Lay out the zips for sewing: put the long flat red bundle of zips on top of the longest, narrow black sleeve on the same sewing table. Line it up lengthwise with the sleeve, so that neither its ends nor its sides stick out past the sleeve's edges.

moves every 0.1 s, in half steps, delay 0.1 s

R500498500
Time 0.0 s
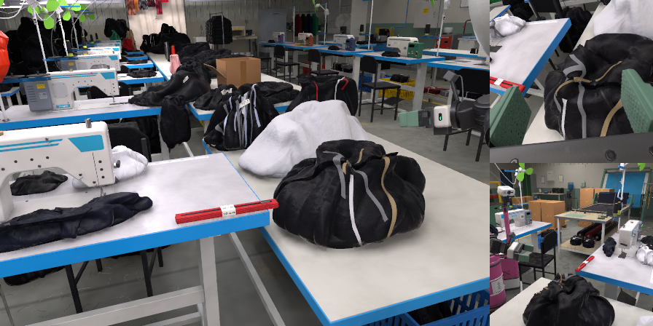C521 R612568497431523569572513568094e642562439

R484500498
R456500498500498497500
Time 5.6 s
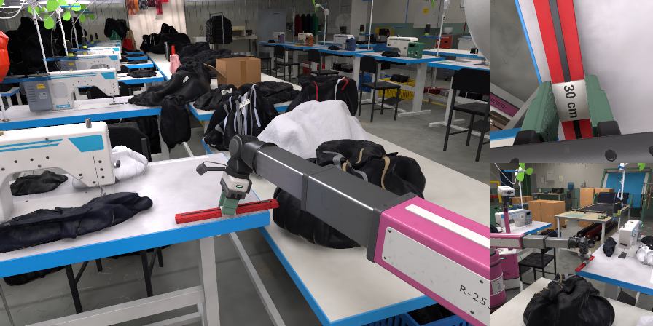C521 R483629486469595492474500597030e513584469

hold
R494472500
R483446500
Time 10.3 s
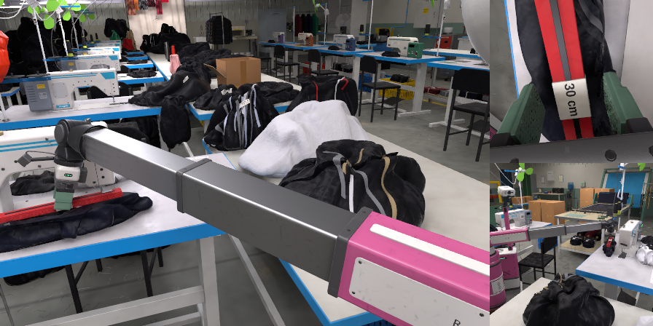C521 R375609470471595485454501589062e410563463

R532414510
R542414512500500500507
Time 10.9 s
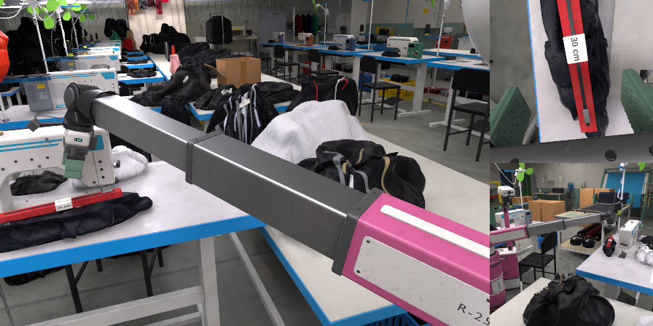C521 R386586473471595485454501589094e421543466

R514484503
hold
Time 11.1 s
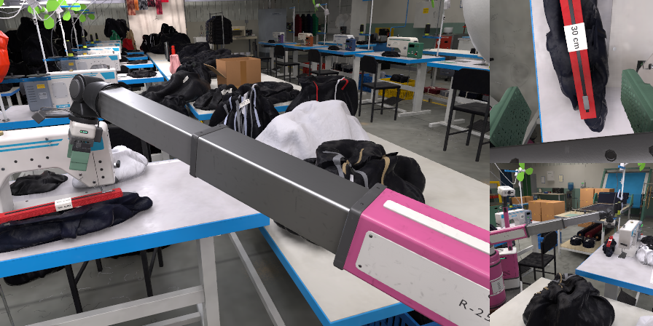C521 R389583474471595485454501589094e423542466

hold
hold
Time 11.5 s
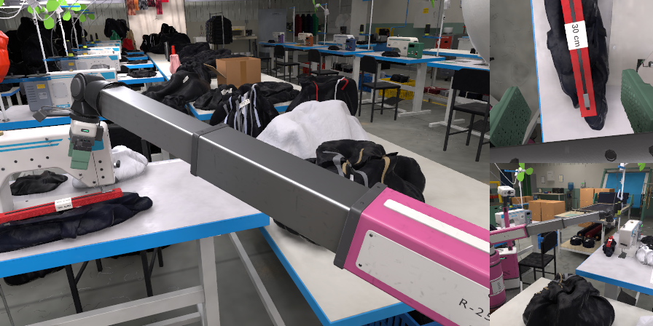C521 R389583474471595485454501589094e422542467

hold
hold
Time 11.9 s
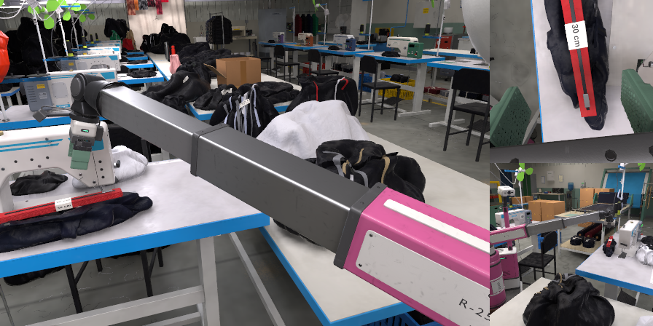C521 R388583474471595485454501589094e422542466

done
